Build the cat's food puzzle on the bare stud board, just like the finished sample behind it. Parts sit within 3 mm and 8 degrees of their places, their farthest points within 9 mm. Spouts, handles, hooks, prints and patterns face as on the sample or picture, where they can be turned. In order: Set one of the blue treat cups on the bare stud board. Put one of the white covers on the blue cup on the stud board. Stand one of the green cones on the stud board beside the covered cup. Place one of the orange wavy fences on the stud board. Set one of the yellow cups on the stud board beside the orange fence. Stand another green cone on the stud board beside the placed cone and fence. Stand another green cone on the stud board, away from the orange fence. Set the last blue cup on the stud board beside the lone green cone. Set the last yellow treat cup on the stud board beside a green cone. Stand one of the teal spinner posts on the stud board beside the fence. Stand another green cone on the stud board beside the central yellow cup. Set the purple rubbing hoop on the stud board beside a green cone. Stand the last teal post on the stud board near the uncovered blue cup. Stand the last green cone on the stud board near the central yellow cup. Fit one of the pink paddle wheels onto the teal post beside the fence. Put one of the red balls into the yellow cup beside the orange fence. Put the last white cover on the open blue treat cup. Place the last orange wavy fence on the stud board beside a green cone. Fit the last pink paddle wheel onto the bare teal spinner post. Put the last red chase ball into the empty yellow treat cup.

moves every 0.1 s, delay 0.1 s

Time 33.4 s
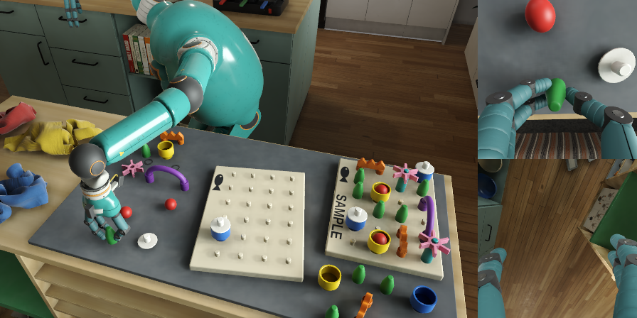C540 R335649654500600500514500401126t500425646i512574647m488574647e367620715 L417686409497600501591503459015t500517644i512485646m488484646e465629468

L492480529
L489485538501499500500
L487490545501499501500
L487493546500498500500
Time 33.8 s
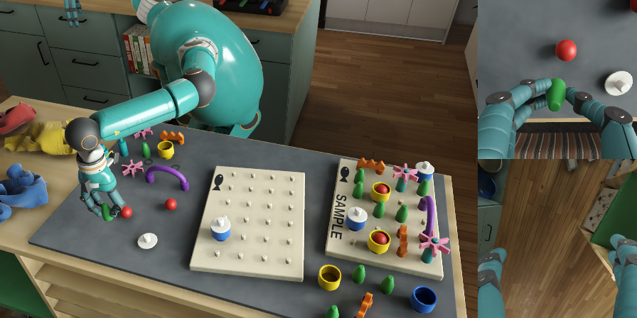C540 R335649654500600500514500401126t500425646i512574647m488574647e367620714 L414680422497600501592503461015t500517644i512485646m488484646e472626469

L488495542
L490496535501499500500
L493497525
L496499516
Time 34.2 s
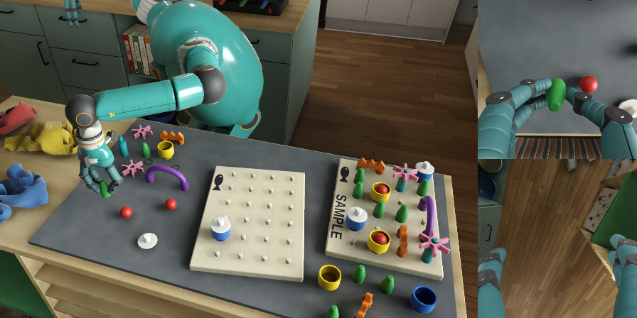C540 R335649654500600500514500401126t500425646i512574647m488574647e367620714 L409677440497600500593503462015t500517644i512485646m488484646e479624470

L498499508
hold
hold
hold
B499501500
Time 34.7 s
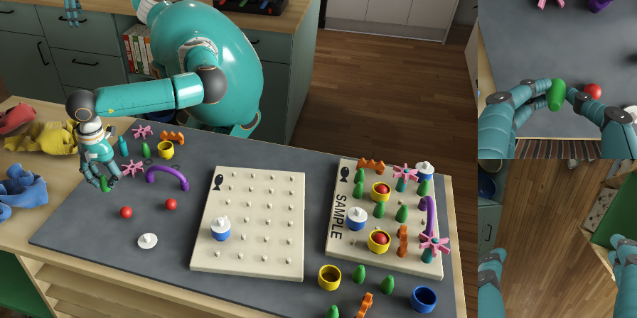C540 R335649654500600500514500401126t500425646i512574647m488574647e367620714 L409677442497600501593503462015t500517644i512485646m488484646e480624471

B496503498
B491506496
L501500500 B485510493
B480514491
